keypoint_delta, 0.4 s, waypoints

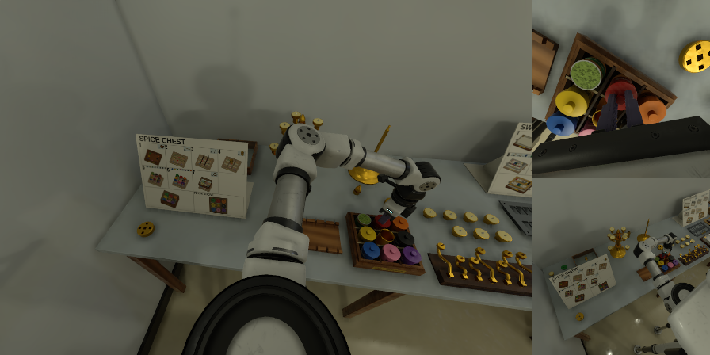R 419 618 358, 0 100 0, 79 0 61, 14. Base. Head 0 48. Camera 696, 0 74 67, 100 0 0

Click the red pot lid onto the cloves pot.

R500499501487500490513501510 B500500500 E501501
